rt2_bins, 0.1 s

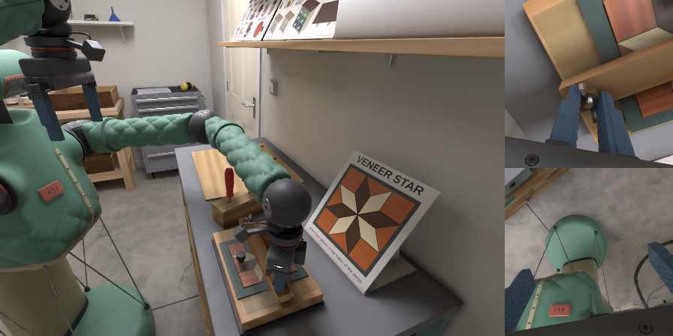R 429 -205 410, 0 0 -100, 0 -100 0, 110. L 838 -302 89, 0 0 -100, 26 97 0, 17. Camera 783 -668 553, -2 89 -45, 100 2 0

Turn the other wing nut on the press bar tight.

0 128 128 128 128 128 128 0 128 128 128 128 128 128 255
